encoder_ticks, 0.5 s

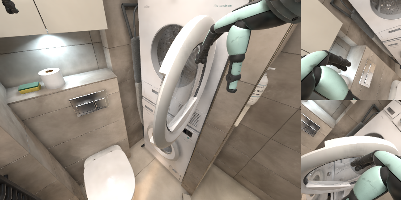R joints 122 73 -57 125 -112 110 -144, 305 -108 1450, 10 3 -99, 96 25 11, 81, tips 13 -10 103, 18 89 104, 3 90 105. L joints 115 84 -54 85 148 -138 82, 397 344 1541, 0 0 -100, -100 0 0, 81, tips 13 10 103, 18 -89 104, 3 -89 105. Torso joints 400. Camera 85 3 1547, 80 2 -60, 3 -100 0
3436,2880,1396,3470,771,3305,406,81,13,-10,103,18,89,104,3,90,105,3351,3005,1432,3011,3733,479,2984,81,13,10,103,18,-89,104,3,-89,105,400

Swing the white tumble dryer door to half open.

3371,2914,1437,3539,792,3227,416,81,13,-10,103,18,89,104,3,90,105,3350,3005,1432,3012,3732,480,2984,81,13,10,103,18,-89,104,3,-89,105,400
